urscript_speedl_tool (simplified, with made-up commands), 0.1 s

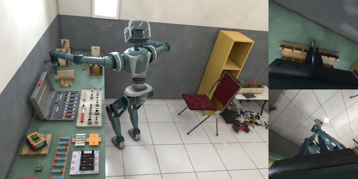R 174 1027 2210, -2 96 -26, 95 -6 -31, 31. L -665 1059 1745, 0 100 0, -31 0 95, 7. Base. Camera 1143, 6 56 83, 99 -11 0

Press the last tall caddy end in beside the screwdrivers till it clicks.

right: speedl(in_tool([0.000, 0.000, 0.000, 0.00, 0.00, 0.00]), a=5)
right: rq_move(182)
left: speedl(in_tool([0.000, 0.000, -0.096, 0.00, 0.00, 0.00]), a=5)
left: rq_move(255)
set_base([0.000, 0.000, 0.00])
